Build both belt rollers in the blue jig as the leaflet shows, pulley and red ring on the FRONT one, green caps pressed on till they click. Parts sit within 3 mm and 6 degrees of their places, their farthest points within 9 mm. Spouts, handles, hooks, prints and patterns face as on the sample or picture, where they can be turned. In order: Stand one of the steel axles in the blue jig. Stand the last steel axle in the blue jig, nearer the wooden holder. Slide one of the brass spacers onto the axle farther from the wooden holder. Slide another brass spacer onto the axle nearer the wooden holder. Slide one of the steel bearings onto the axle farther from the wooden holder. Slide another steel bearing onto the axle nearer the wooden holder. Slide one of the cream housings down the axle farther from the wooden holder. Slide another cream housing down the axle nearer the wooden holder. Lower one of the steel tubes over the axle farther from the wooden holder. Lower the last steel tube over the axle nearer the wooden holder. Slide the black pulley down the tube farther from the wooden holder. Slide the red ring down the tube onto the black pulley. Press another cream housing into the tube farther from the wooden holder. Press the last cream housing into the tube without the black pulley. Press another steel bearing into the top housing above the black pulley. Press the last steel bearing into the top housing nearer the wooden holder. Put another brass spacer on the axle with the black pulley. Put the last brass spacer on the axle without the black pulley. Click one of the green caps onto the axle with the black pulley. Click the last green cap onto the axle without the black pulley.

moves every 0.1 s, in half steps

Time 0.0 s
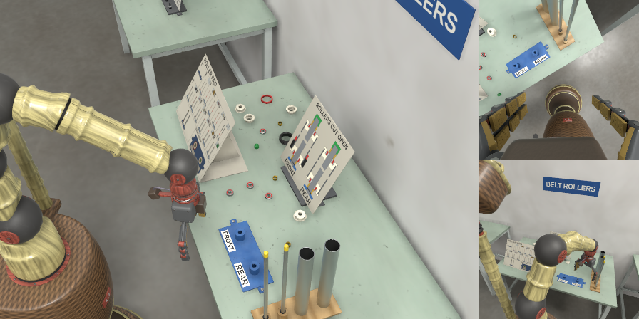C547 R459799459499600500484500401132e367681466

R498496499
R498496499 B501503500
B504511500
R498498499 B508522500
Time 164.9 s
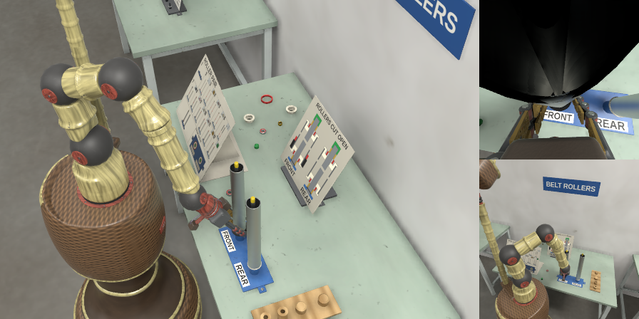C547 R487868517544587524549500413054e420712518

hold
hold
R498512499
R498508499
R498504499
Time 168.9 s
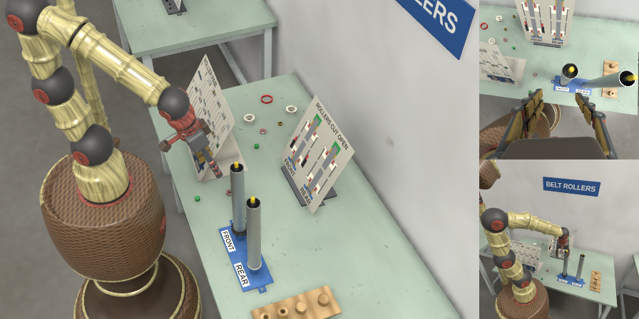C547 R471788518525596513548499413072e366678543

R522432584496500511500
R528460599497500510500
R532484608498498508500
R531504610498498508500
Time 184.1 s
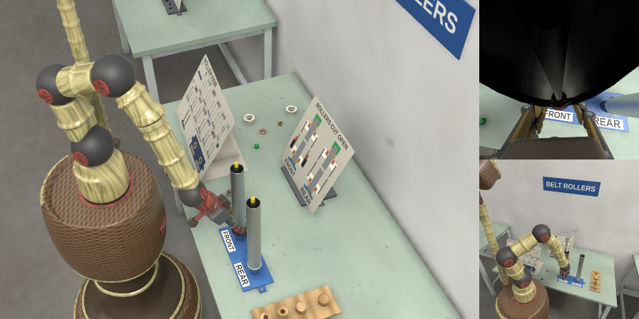C547 R487864517543587524548500413050e415711521

hold
R498510499
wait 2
R498504499
R496500499499500502512
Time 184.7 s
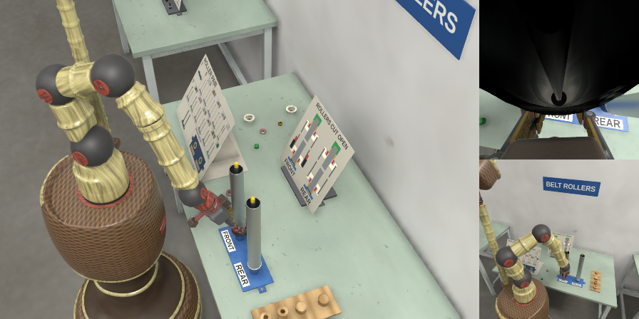C547 R487864517543587523548499413050e415711521

R497498497
hold
hold
hold
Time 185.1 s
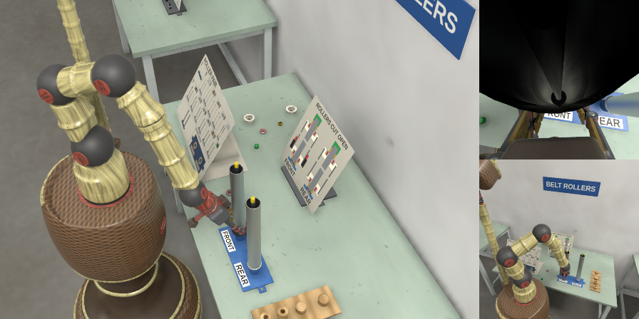C547 R487865517543587523548500413060e415711521

hold
hold
hold
R489488496
R478476489
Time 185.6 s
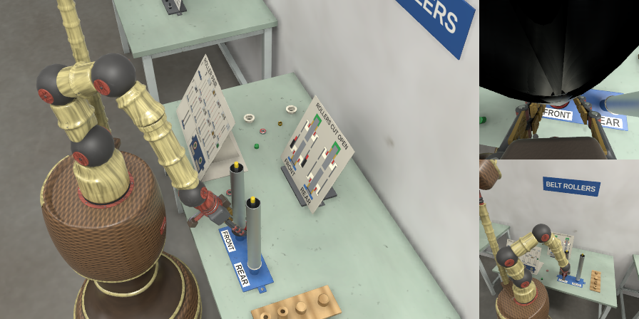C547 R486864516542588523549499413062e414710521

R463456478
R453436471500500500504
R453416469
R461402469
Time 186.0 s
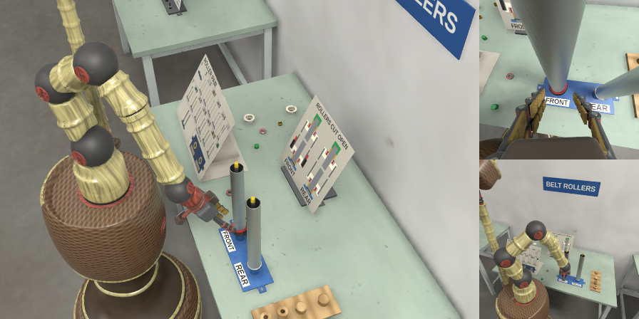C547 R479854512543587523548499413062e404700523

R470392474
R477388478
R484388483501500503500
R488386486501502504500
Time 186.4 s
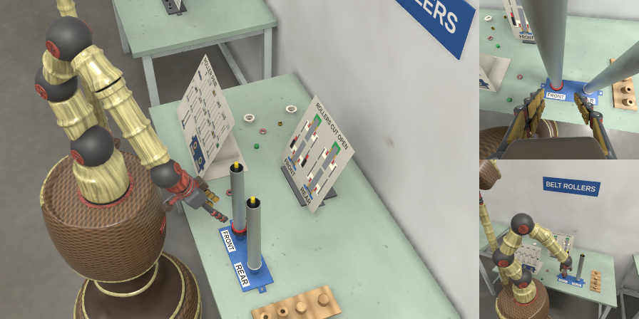C547 R472828506543587523548499412066e389688531

R492384491499504504500
R497384497499506504500e437470550
R502384507498506506500
R512384514498506508500
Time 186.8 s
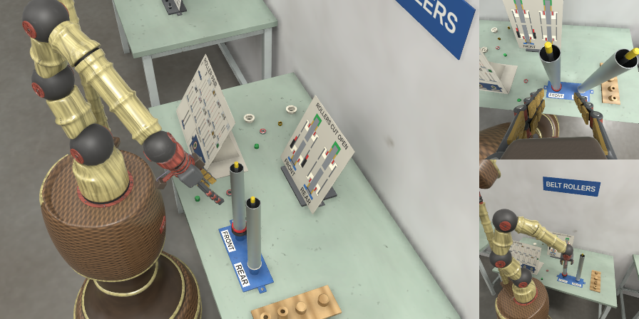C547 R471804506541589520544499410066e375681542

R523392528497508510500
R531400541498508508500
R542416559498508508500
R552436575498508508500
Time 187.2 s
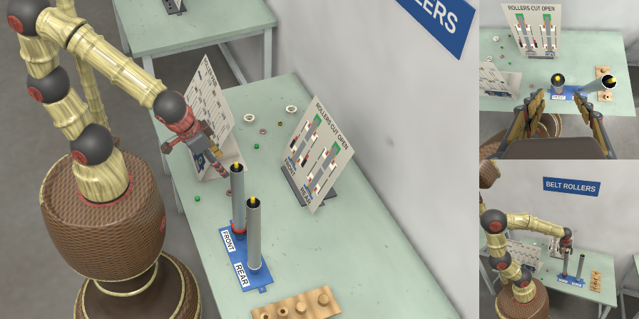C547 R478784514536592514539499408066e366680544

R560460585498508508500
R562478590500508508500
R561494594500508506500
R559504595500508506500
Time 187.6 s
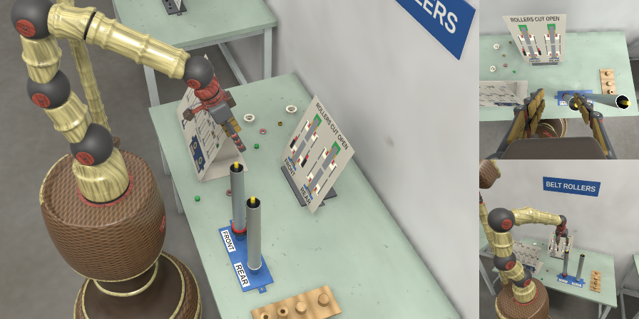C547 R491779533531595509532499405066e372678538

R556514597500508506500
R554522598500508506500
R550530597501508509500
R546532596501510509500
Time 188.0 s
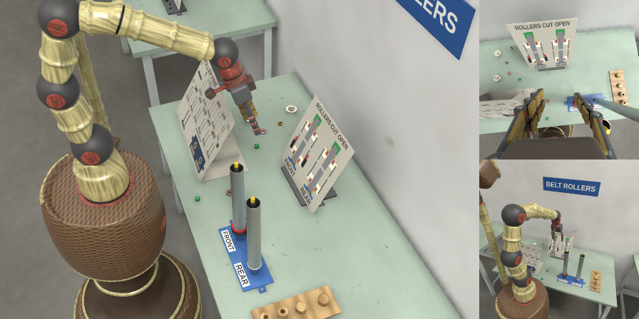C547 R503783554525597506526499403066e389678538

R544538595500510506500
R540542596500508506500
R535546597501508509500
R531548595501508509500
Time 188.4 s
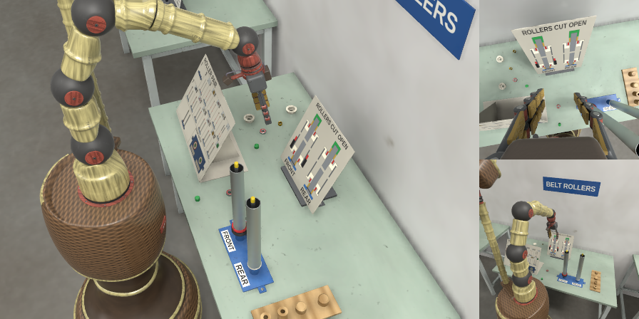C547 R513792574519598502519499402066e407682545

R527552594502508507500
R523554595502508507500
R517556595501508509500
R513558594501508509500
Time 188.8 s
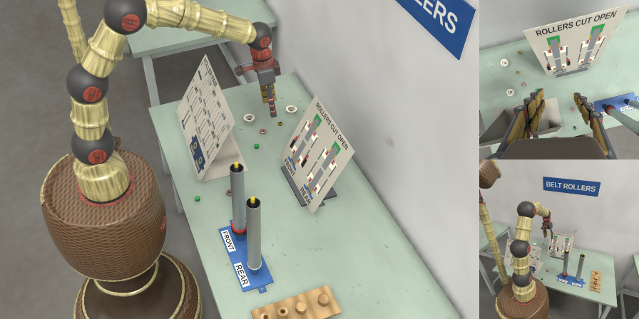C547 R518804595513599500512499401066e423688556

R507562594502510507500
R499564592502510507500
R493566590501508509500
R487566588501508509500
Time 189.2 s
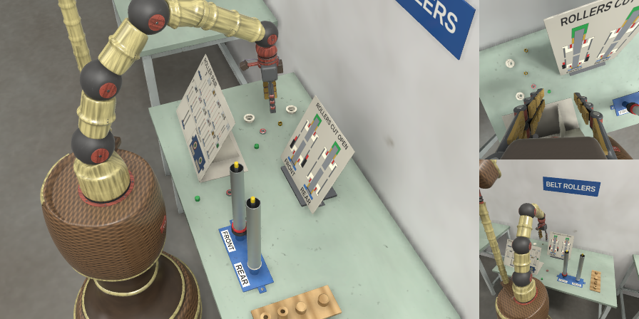C547 R519817615507600499505499400066e434698569

R483568589502508507500
R477568587503506505500
R472570584503504505500
R470572583503504505500
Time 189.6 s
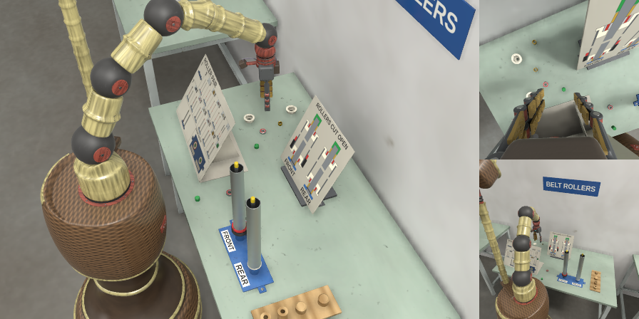C547 R515832634502600499500499400066e441708581

R467572580
R464572577502502501500
R460574576
R461574574
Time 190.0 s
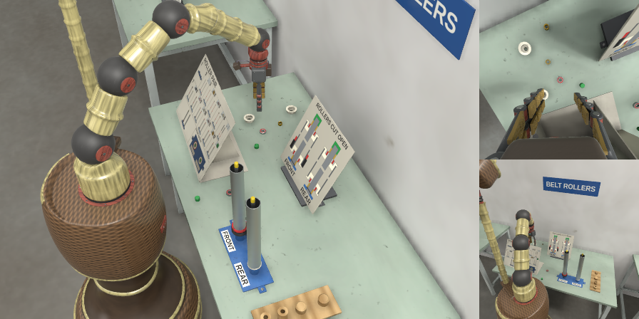C547 R509848651500600498498498400066e443719594

R460576569
R462576564
R468568549
R480556531
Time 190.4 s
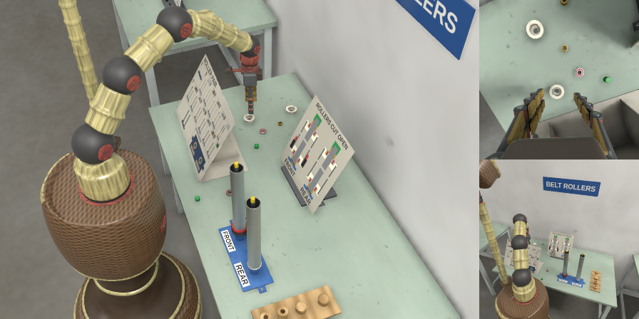C547 R502863664501600498498498400066e444730605

R490532514
R495514503
R498500499
hold
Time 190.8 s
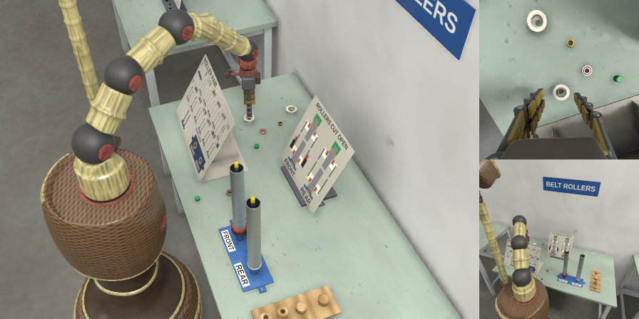C547 R500870667501600499498499400066e444733607

hold
R497504495
R497516491
R495532488
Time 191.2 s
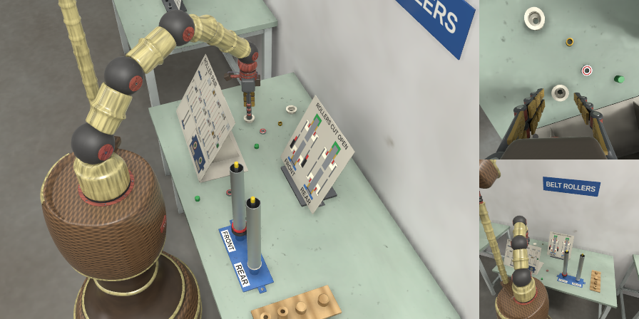C547 R500871666501600499499499400066e444734607

R497540491500500500487
R497534495
R499522497
R498508499
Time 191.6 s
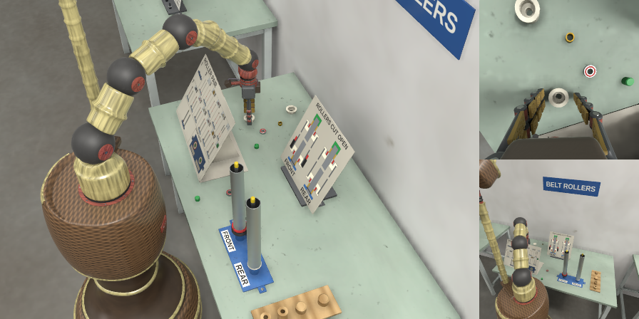C547 R500880665500600499499499400063e446739608

hold
hold
R497496497502500501479
hold
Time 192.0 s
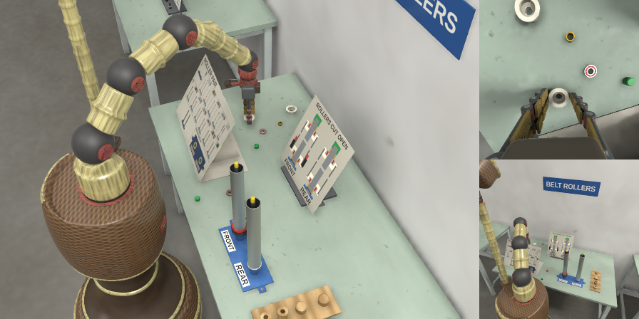C547 R500880665500600500499500400050e446739608

R499496498500500500500
hold
R498496499
hold
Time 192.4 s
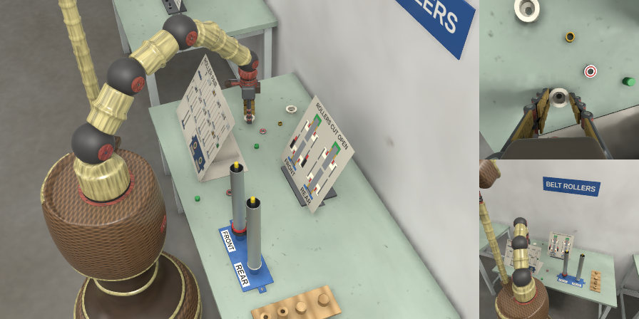C547 R500880665500600500499500400044e446739608

hold
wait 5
R499482498
R499466496
R505438491
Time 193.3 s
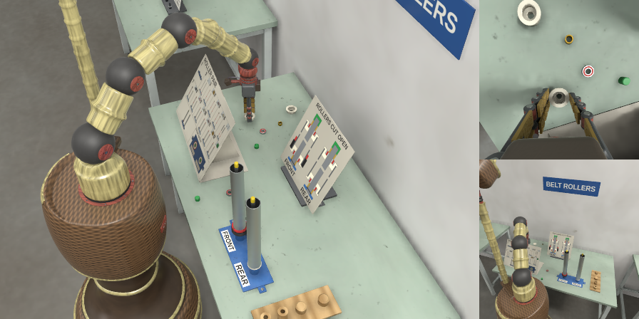C547 R500877665500600500499500400044e446737607

R510418480
R515402465500498500500
R515402450
R513404439499496502500
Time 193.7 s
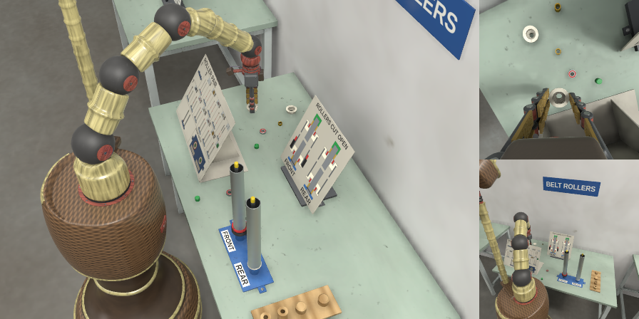C547 R503856657501600500500500400044e443724599

R510408432498494501500
R504414426498492499500
R501418421498492499500
R498420418498492499500
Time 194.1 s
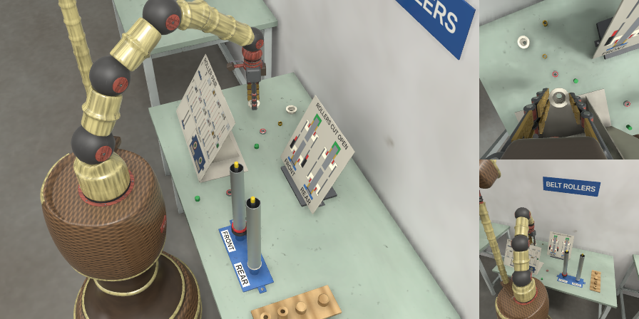C547 R504838641501600500505500400044e438710587

R497420415498492501500
R495424413497492501500
R495426413499492502500
R494428412498492499500
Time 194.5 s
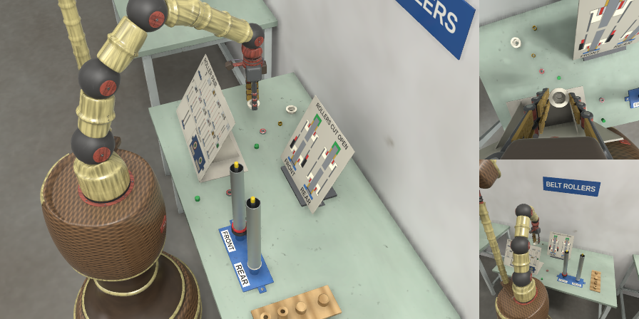C547 R504823623500600501511501401044e431698573

R494428410498492499500
R492428410497492501500
R492428410498492501500
R493430408498492499500
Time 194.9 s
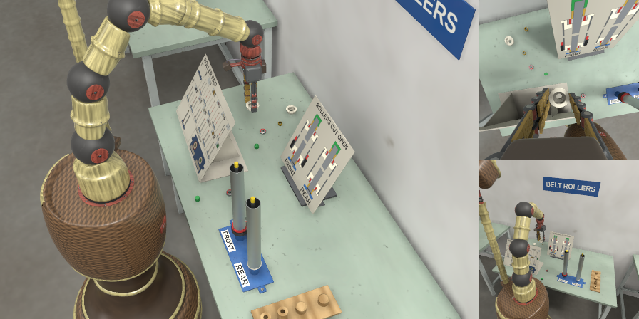C547 R502808604501600500517500402044e422690561

R493432408498492499500
R493432408498492501500
R493432408498492501500
R493434406498492501500
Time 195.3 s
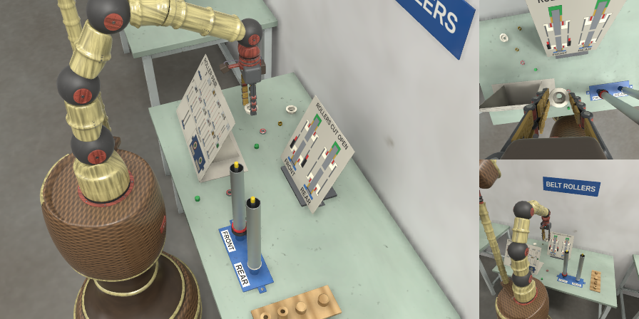C547 R501795584501600500523500403044e412684550

R492436403498494501500
R492438403498494499500
R492438403498492499500
R493440401498492501500
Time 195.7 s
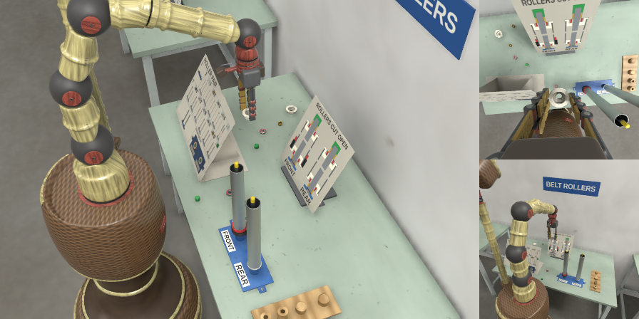C547 R500782564501600500528500404044e403680543

R491444399498492501500
R492450397
R493454395498496499500
R492464391498496499500
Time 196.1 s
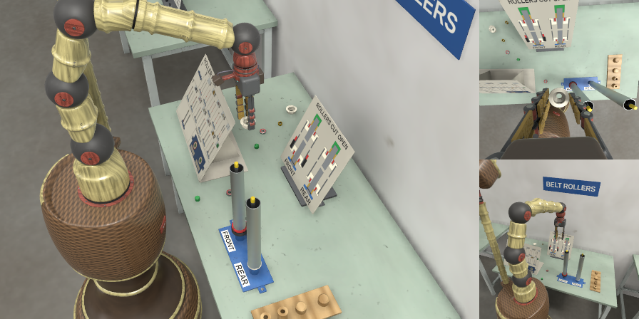C547 R498773545501600501532500405044e396678538

R492478391
R491500399
R493520414
R495528442
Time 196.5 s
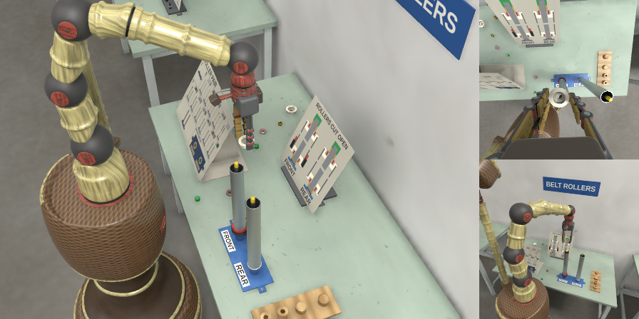C547 R497774523501600501533500405044e395678536

R497526468
R498514487
hold
hold
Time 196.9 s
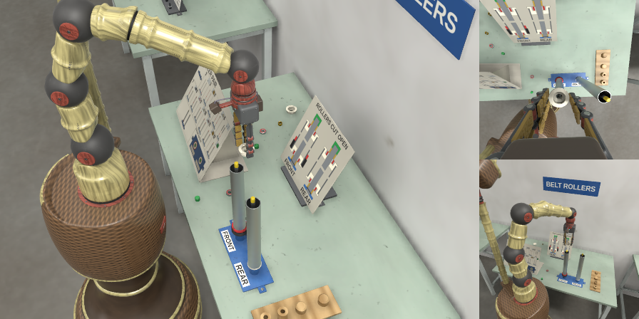C547 R497777521500600500533499405044e396679535

hold
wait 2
R489504495
R480514492
R466524487
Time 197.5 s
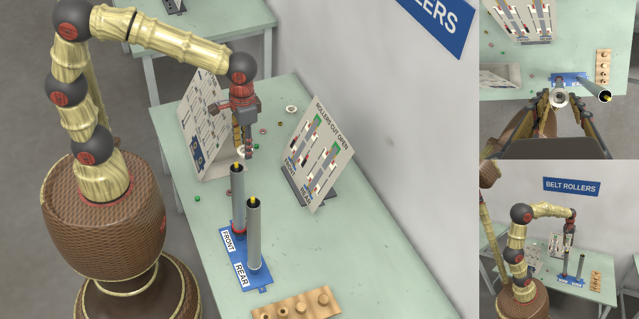C547 R495778520500600500533500405044e395679535

R463528484
R471526487
R483520493
R492518498
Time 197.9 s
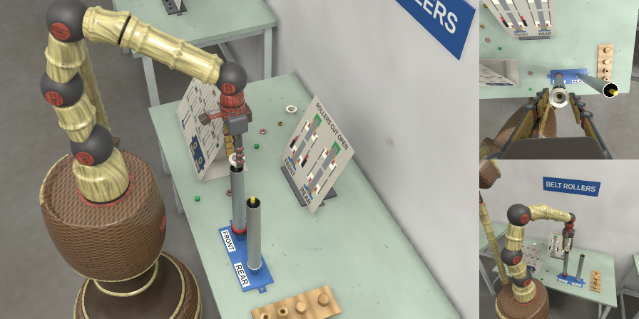C547 R489784518501600500533500405044e392679535

R496518499
R496520499
R496522499
R497524497
